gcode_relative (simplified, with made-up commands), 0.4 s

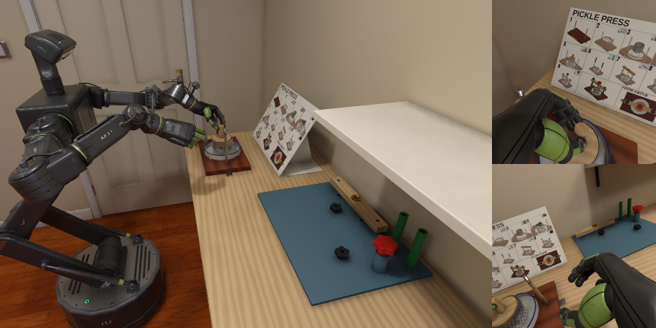R 504 -275 215, 44 63 -64, 81 -58 -1, 42, tips 15 18 124, 23 75 125, 6 76 125, -10 40 66, -22 39 59. L 623 -46 146, 39 -52 -76, -76 -65 6, 17, tips 15 -29 125, 24 -62 125, 6 -60 125, -10 -42 57, -22 -41 52. Base. Camera 455 -1219 637, 20 84 -50, 97 -24 -1

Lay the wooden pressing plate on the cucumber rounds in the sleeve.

T1 G91 G1 X0.0 Y0.0 Z0.0 A0.0 B0.0 C0.0 S41.8
T2 G91 G1 X-0.9 Y0.9 Z-28.9 A-0.3 B0.5 C0.0 S2.2
